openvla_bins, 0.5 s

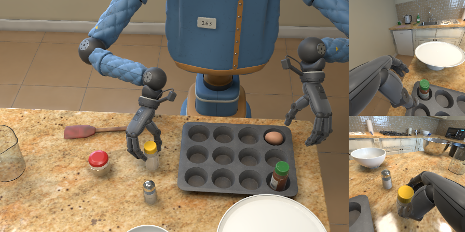R -75 108 1311, 32 87 37, -82 45 -36, 36, tips 16 19 124, 26 72 125, 6 70 124, -14 65 121. L 344 41 1189, -36 80 49, -55 -60 58, 69, tips 17 -4 124, 27 -90 125, 6 -89 125, -16 -90 121. Camera 2033, -3 -66 -75

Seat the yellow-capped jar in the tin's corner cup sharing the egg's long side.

130 116 117 128 127 127 53 129 132 127 128 124 127 128 125 127 128 127 128 128 128 128 128 128 128 184 128 128 128 128 128 128 128 128 128 128 128 128
